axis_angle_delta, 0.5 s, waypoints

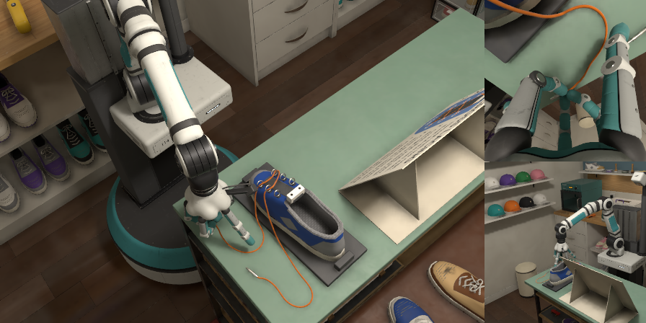R 537 -148 40, 3 -2 -100, -3 -100 2, 3, tips 0 -8 133, 97 -32 142, 6 8 133, -7 8 133, -102 -33 139. Base. Camera 1087 -420 1114, -48 33 -81, 66 75 -8

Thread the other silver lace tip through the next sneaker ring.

position: 3.8 -3.5 11.3; rotation: -0.28 -0.92 -0.27 22.1; gripper: 0.0; thumb: 0.0 0.4 -0.3; index: 0.4 -0.1 -0.4; middle: -0.4 -0.4 -0.3; ring: 0.4 -0.4 -0.4; little: 0.0 0.0 0.0
base: 0.0 0.0 0.0
